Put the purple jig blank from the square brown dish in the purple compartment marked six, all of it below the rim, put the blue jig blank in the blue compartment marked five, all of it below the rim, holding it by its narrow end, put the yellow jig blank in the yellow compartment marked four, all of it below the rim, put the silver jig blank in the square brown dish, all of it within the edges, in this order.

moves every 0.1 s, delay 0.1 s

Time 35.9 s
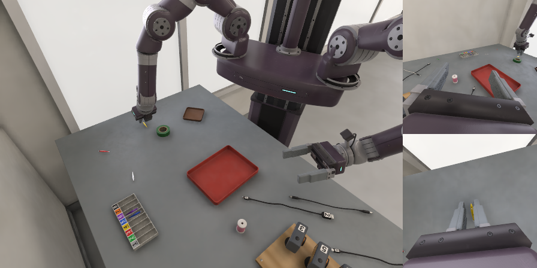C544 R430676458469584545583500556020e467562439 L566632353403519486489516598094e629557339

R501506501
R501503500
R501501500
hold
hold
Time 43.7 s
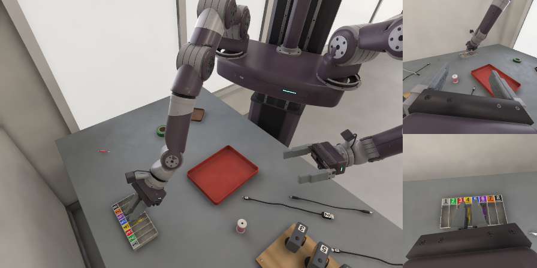C544 R446668334445572458433491574016e496571396 L566632353403518486489516598094e630557339

R497491511513487494503
R497492513511487493500
R497492515510486493505
R497494514507487493500
R497496512505489494500
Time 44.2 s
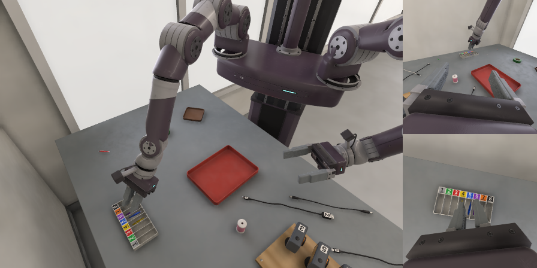C544 R445664339462586465417485554022e487558393 L566632353403518486489516598094e630557339

R498497512504489495505
R498496514502489495500
R498497516502488494500
R498497518502487494506
R497499521501485493500
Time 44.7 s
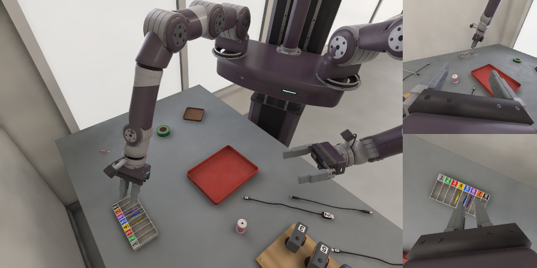C544 R443662345478591464406491534027e478552396 L566632353403518486489516598094e630557339

R496498523499484493506
R495498524497483494500
R496499525495483494505
R495500526492483495500
R494501528490484496500
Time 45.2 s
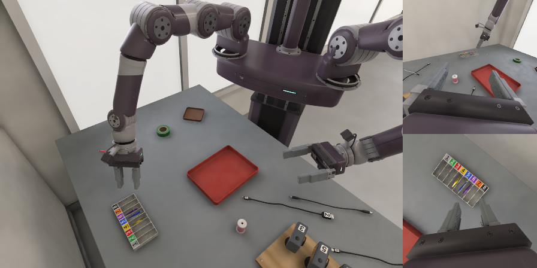C544 R441662356499591459400501504044e468551406 L566632353403518486489516598094e630557339

R493503529489485497500
R493506531489486498500
R492509531488488500500
R494511528489490500500
R495510520492493500500
